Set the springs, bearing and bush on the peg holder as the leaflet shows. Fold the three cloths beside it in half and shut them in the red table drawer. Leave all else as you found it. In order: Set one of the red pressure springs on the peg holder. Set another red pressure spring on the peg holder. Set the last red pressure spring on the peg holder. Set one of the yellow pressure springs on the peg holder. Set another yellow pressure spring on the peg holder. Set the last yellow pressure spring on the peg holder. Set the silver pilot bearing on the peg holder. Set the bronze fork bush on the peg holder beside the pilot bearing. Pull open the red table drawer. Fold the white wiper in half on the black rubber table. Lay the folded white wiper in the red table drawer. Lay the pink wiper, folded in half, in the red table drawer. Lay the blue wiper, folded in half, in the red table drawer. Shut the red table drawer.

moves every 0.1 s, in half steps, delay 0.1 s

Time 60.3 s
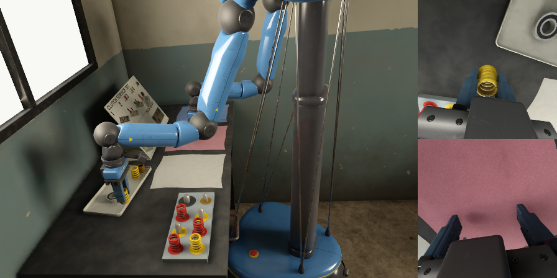C529 R471677599500600500545500589094e550624612 L416658462499600500508500600031e483617500

L580500458
L580500458
L581500457
L581500457
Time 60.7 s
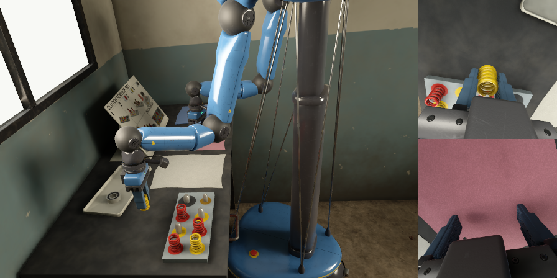C529 R471677599500600500545500589094e550624612 L434658452499600500508500600031e494620500

L580500458
L579502460
L568506465
L554508472
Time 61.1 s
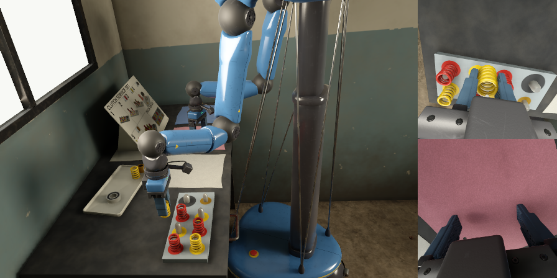C529 R471677599500600500545500589094e550624612 L452659443499600500508500600031e502622501

L535508481
L522506489
L512504494
hold
